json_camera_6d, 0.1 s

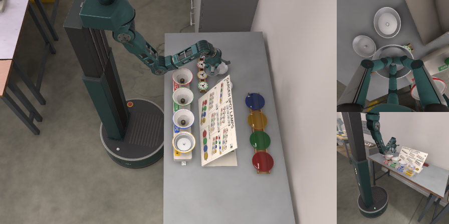R 255 -249 1941, 6 50 87, -89 42 -18, 6, tips 0 -11 151, 10 6 152, -11 6 152. Base. Camera 1741, -3 -47 -88
{"arm": {"position": [0.255, -0.249, 1.941], "rotation": [0.450, 0.761, -0.467, -0.891, 0.415, -0.182], "gripper": 0.006, "thumb": [0.000, -0.011, 0.151], "index": [0.010, 0.006, 0.152], "middle": [-0.011, 0.006, 0.152]}, "base": [0.000, 0.000, 0.000]}

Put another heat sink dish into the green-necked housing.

{"arm": {"position": [0.219, -0.218, 1.905], "rotation": [0.386, 0.783, -0.487, -0.921, 0.359, -0.154], "gripper": 0.000, "thumb": [0.000, -0.001, 0.146], "index": [-0.005, -0.003, 0.143], "middle": [0.005, -0.002, 0.143]}, "base": [0.000, 0.000, 0.000]}
